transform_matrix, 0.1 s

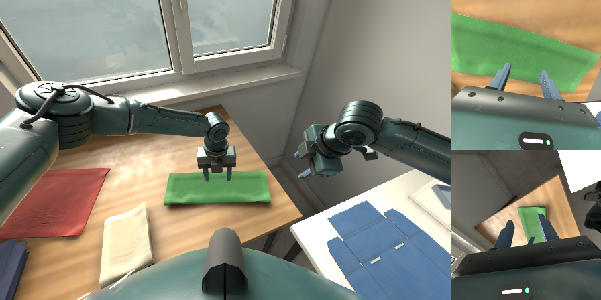R 446 -205 948, 34 11 -93, -94 -2 -34, 50. L 495 24 829, -1 -1 -100, 4 -100 1, 60. Base. Head 0 46. Camera 110 0 1351, 70 0 -72, 0 -100 0
right matrix: 0.056 -0.939 0.339 0.446 -0.994 -0.021 0.108 -0.205 -0.094 -0.343 -0.935 0.948; gripper: 0.050
left matrix: 0.999 0.038 -0.007 0.495 0.038 -0.999 -0.012 0.024 -0.008 0.011 -1.000 0.829; gripper: 0.060
base: 0.000 0.000 0.000
head: -0.001 0.799

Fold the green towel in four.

right matrix: 0.057 -0.939 0.339 0.446 -0.994 -0.021 0.108 -0.205 -0.094 -0.343 -0.935 0.948
left matrix: 0.999 0.038 0.001 0.498 0.038 -0.999 -0.003 0.018 0.001 0.003 -1.000 0.811
